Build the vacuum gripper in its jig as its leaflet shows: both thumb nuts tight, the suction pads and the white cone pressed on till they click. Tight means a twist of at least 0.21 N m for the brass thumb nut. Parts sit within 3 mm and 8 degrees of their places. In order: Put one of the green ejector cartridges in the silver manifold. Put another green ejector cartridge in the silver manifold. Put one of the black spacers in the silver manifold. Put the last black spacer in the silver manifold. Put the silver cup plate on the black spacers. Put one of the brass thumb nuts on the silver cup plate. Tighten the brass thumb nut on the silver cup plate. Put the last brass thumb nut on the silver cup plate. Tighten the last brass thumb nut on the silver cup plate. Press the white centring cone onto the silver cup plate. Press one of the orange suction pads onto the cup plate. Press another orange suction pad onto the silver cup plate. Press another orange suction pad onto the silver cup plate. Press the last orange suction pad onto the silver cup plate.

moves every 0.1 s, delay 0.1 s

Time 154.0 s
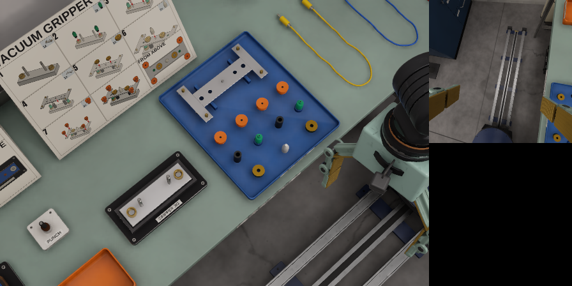C569 R571757313496597475431516571176e651596377

hold
B495500500
B485500500
B475500500
B474500500
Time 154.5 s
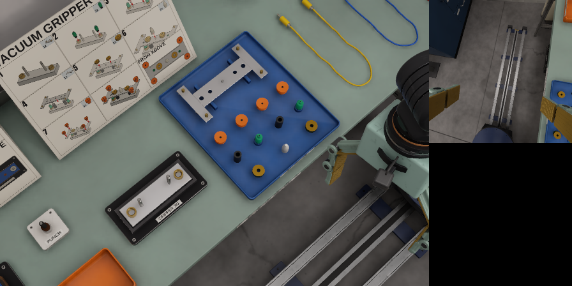C569 R574757316496597475431516571176e652596379

B485501500
hold
hold
hold
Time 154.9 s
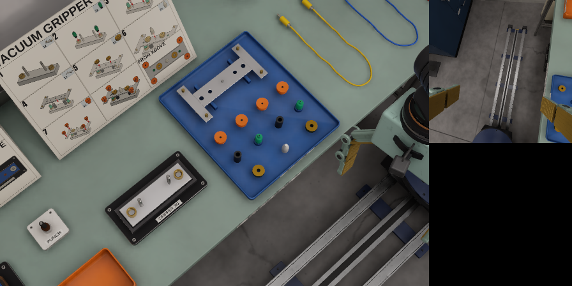C569 R579757319496597475431515571176e659595384

hold
hold
hold
hold
R497505511496498498460
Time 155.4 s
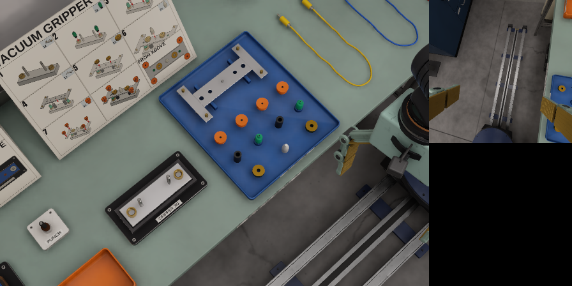C569 R579757319496597475431516571176e658596384

R493510522492497497460
R488515534489498497460
R488519540488500497460
R485520544488501498460
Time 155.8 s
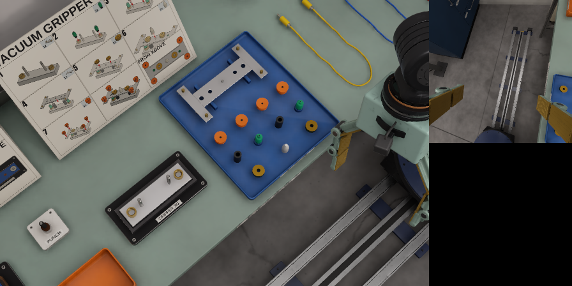C569 R576761327500594465430525567156e652597389

R485520544488501500460
R487520543489502503460
R486521544489504505460
R486520544490505507460
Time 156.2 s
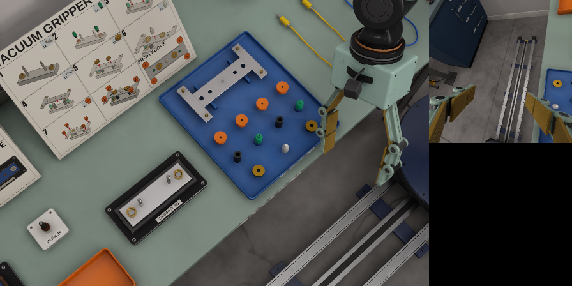C569 R570770347499585448431537562113e638602403

R485521545492505510460
R486521545494505511460
R486521545497506512468
R485521546499507514500
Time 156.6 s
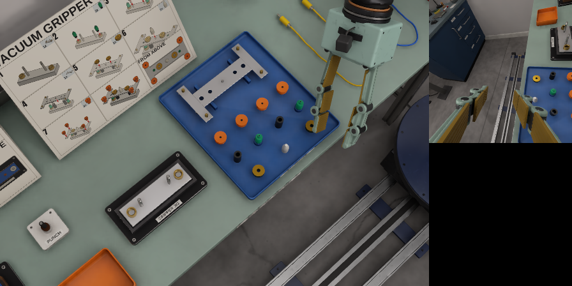C569 R564779366484576436430537561055e627608419

R485521546502507515500
R485524545505506514500
R487528539508505513500
R490529530510503512500
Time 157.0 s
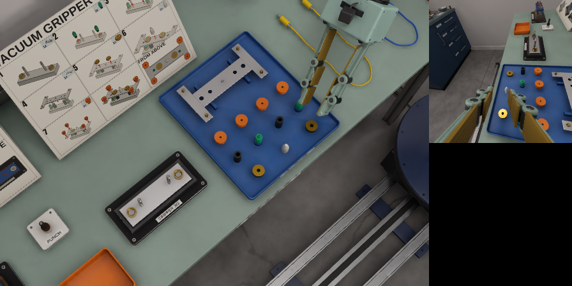C569 R557789387463570439430522567038e618615433

R495527515511500511500
R499520504510499508500
R499509500507500504500
R500501499
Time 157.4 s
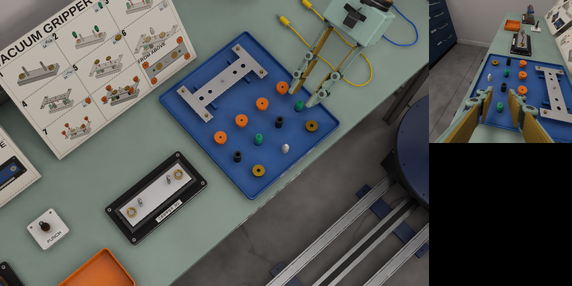C569 R554800396452570448428502570038e609623437

hold
hold
hold
R500506500
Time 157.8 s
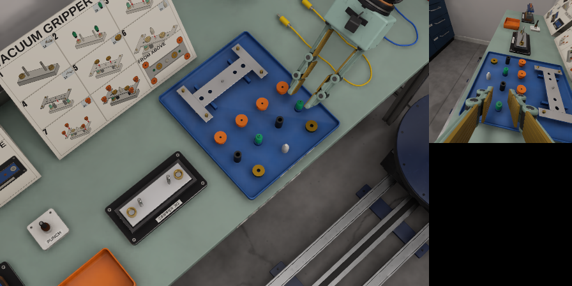C569 R554800395451571450428500570038e609623436

R500513500
R499516500
R500515500
R500515500
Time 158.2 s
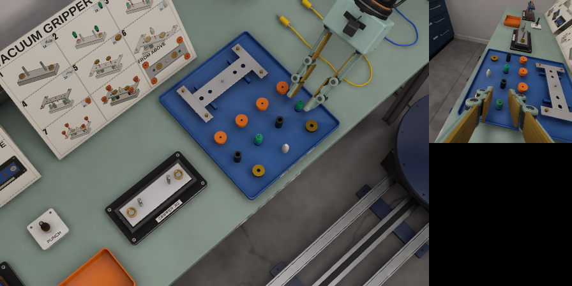C569 R554805395451571450428500570038e605627436

R500514500
R500508500
hold
hold
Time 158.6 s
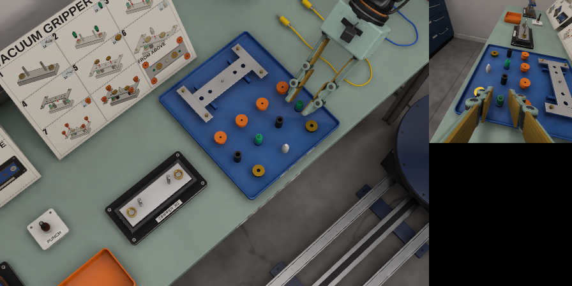C569 R554810395451571450428500570038e600632437

R500501500
R500501500500500500462
hold
hold
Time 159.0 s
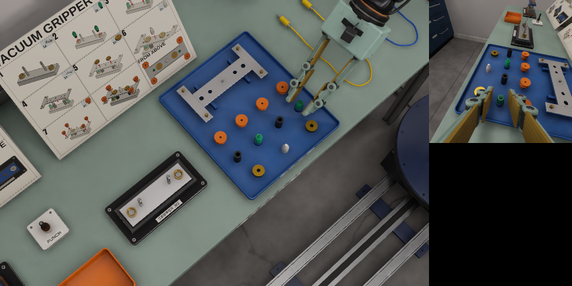C569 R554810395451571450428500570036e599632437

hold
hold
hold
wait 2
R500488500
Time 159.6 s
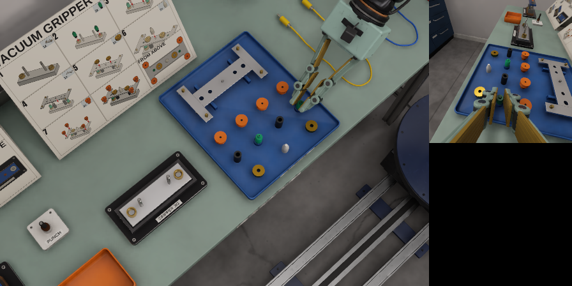C569 R554810395451571450428500570015e599632437

R500475500
R499462499
R495456497
R484459490
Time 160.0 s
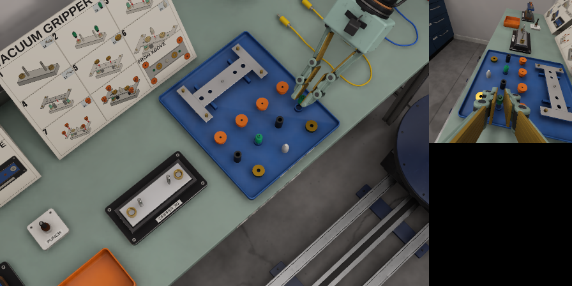C569 R554801395450571450429500570015e609623435

R471470482499501500500
R460486475
R456495472500502501500
R455500472
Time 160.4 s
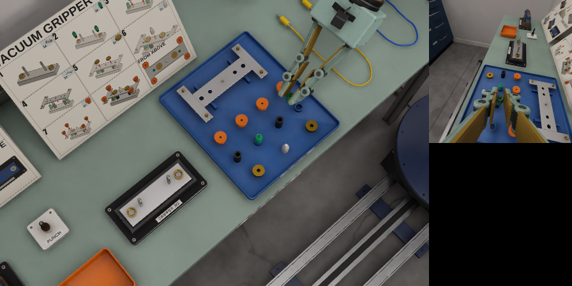C569 R542788388452572450429501570015e619614427

R456501471500502502500
R456500472499503502500
R455500471
R456501472500503502500
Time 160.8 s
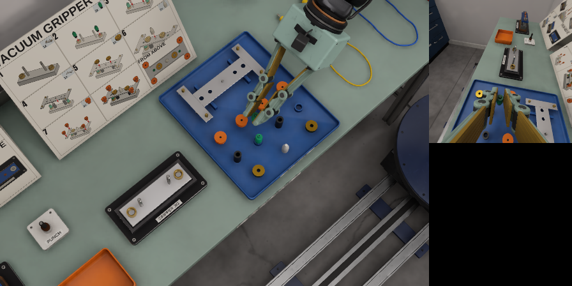C569 R523787376451572451430501572015e612618417

R456501472
R456501471500502503500
R455501472499503502500
R457501472499503502500
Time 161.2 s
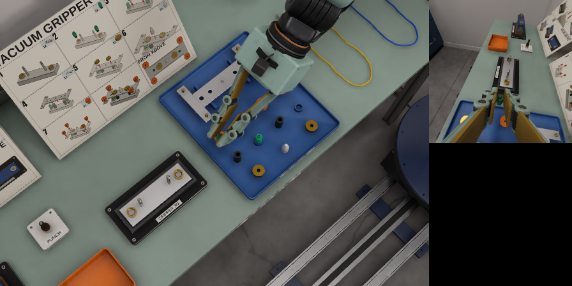C569 R503788364450572453432500573015e605625408

R459500474
R468501479500502502500
R478501486
R489500493
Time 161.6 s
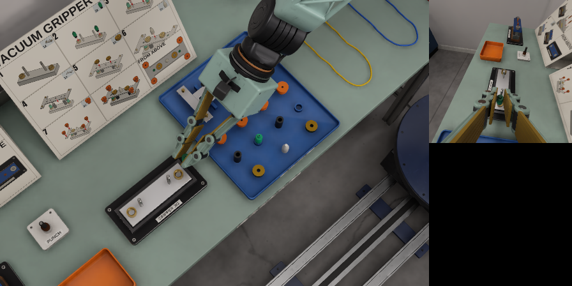C569 R486788353449572454434501575015e599632401

hold
hold
hold
hold
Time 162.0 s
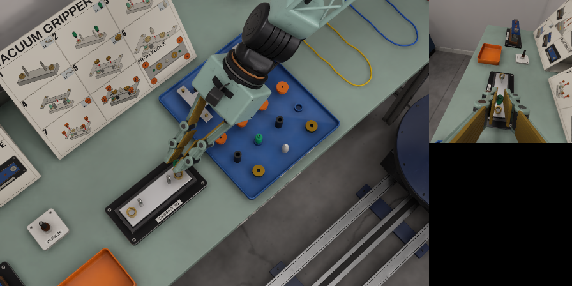C569 R483788351447571454435500576015e598633400

hold
R500500500
R500506500
R499516500
R498524500
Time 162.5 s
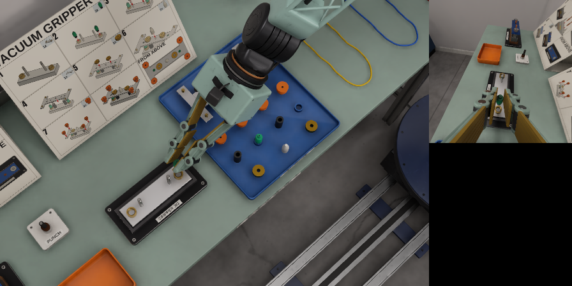C569 R483789351447571454434500576015e597633400

R498526500
R499521500
R500514500
R501510500
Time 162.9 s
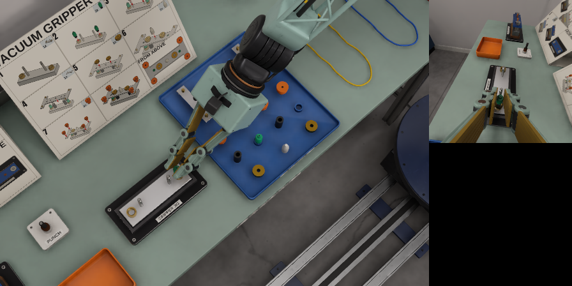C569 R482799351447571454434500575015e592640399

R500511501
R499511500500500500500
R500505500
hold
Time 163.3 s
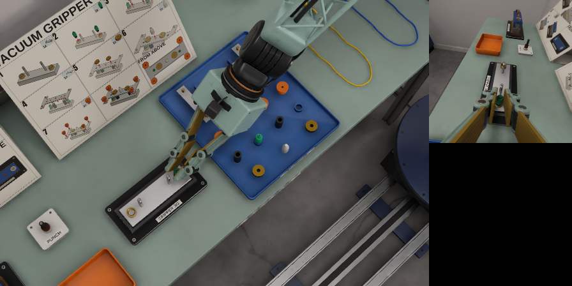C569 R482803351447571454434500575016e589643399

hold
R500503500500500499510
hold
hold
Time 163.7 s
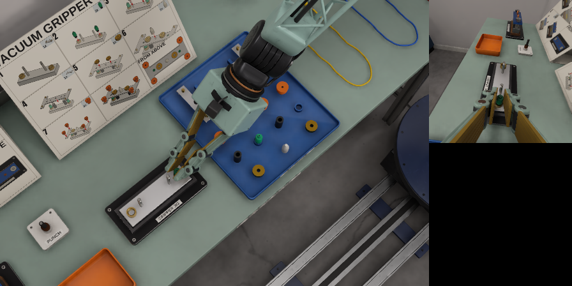C569 R482803351447571454435500576015e589643399

R500502499
hold
hold
hold
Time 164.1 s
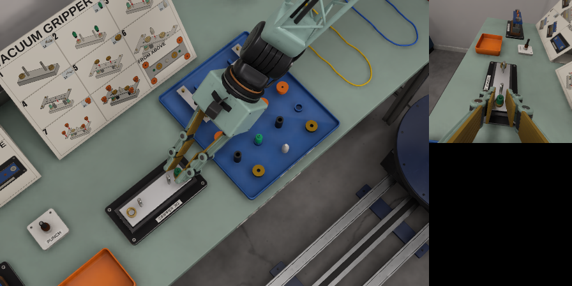C569 R483804351447571454435500576026e589643399

hold
R500488500500500500512
R502476501
R514469507
R525472513500500500500
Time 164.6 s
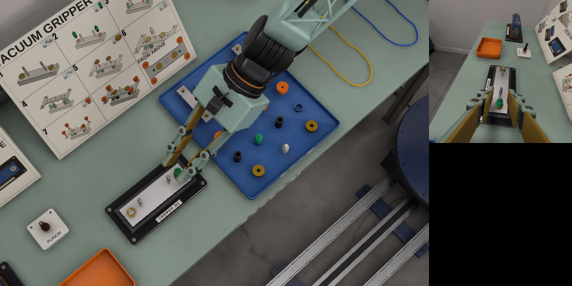C569 R484797352446571454435500576038e592640399

R537482518
R545495522499499500500
R548502523499499501500
R548503524
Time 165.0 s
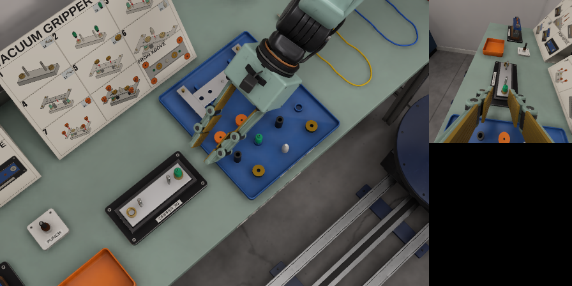C569 R501791360445569454435499576038e602628404

R548503523499499500500
R547504522
R543513520499499499500
R536522516499499499500
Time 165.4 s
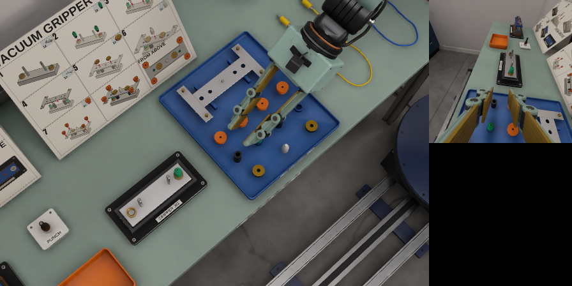C569 R521792371443568453435498576038e607623411

R521526510
R509523503
R501515500
hold
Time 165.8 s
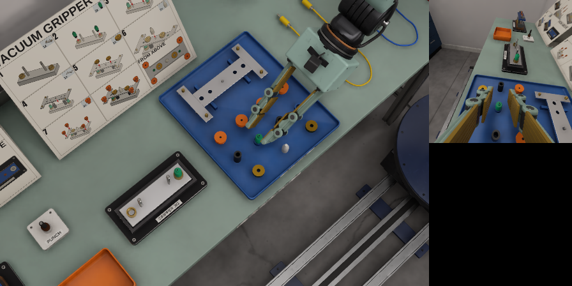C569 R529802374444567452435499576038e601628415

hold
hold
R500508500
R500516500
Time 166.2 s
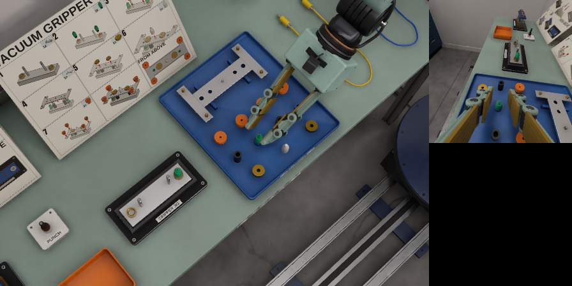C569 R529802374444568452435500576038e601629415

R499520500
R500518500
R500511500
R500504500
